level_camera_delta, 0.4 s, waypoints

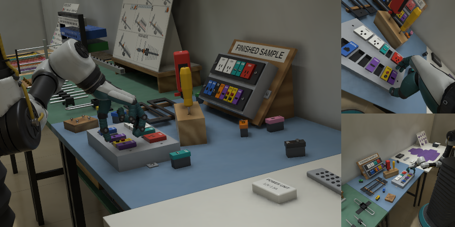R -157 377 1312, -1 100 -6, 92 3 39, 56, tips 15 11 124, 23 83 126, 6 82 125, -10 41 61, -22 41 55. Base. Camera 455, -3 25 97, 99 10 0

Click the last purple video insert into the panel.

R475509491502500510499t500501500i500500500m500501500r500500503l500500504 B500500500
